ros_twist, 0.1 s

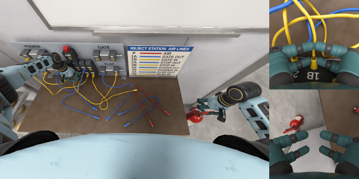R 287 -386 131, 0 0 -100, 29 96 0, 20, tips 19 -18 109, 19 18 109, -19 18 109, -19 -18 109. L 521 442 51, 4 -11 -99, 3 99 -11, 0, tips 19 6 107, 19 -6 106, -19 -12 107, -19 11 107. Base. Head 1 62. Camera 115 1 676, 47 1 -88, 2 -100 0

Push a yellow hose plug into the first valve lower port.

right_twist: {linear: {x: 0.000, y: 0.000, z: 0.000}, angular: {x: 0.00, y: 0.00, z: 0.00}}
right_gripper: {position: 0.020}
right_thumb: {thumb_x: 0.000, thumb_y: 0.000, thumb_z: 0.000}
right_index: {index_x: 0.000, index_y: 0.000, index_z: 0.000}
right_middle: {middle_x: 0.000, middle_y: 0.000, middle_z: 0.000}
right_ring: {ring_x: 0.000, ring_y: 0.000, ring_z: 0.000}
left_twist: {linear: {x: 0.000, y: 0.000, z: 0.000}, angular: {x: 0.00, y: 0.00, z: 0.00}}
left_gripper: {position: 0.000}
left_thumb: {thumb_x: 0.000, thumb_y: 0.016, thumb_z: 0.010}
left_index: {index_x: 0.000, index_y: -0.016, index_z: 0.023}
left_middle: {middle_x: 0.000, middle_y: -0.014, middle_z: 0.018}
left_ring: {ring_x: 0.000, ring_y: 0.024, ring_z: 0.015}
cmd_vel: {linear: {x: 0.003, y: 0.000}, angular: {z: 0.00}}
head: {pan: 0.00, tilt: 0.00}
